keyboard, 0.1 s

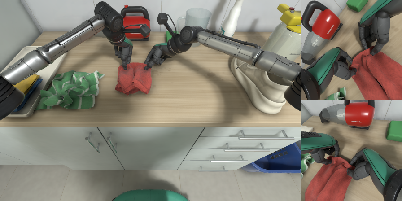R -18 395 482, -63 72 -30, -14 27 95, 5, tips 16 32 123, 17 60 123, 7 43 72, -10 40 64, -21 39 58. L -102 393 482, -9 97 -22, -17 -23 -96, 6, tips 15 -32 123, 16 -61 124, 7 -43 73, -10 -40 65, -21 -39 59. Base. Head 0 46. Camera 1293, 0 80 60, 100 0 0

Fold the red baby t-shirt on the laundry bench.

R> s1 k1 x5 middle 0 0 -1 ring 0 0 -1 L> k1 x6 thumb 1 -1 -1 index 0 2 -1 middle 0 0 -1 ring 0 0 -1 little 0 0 -1
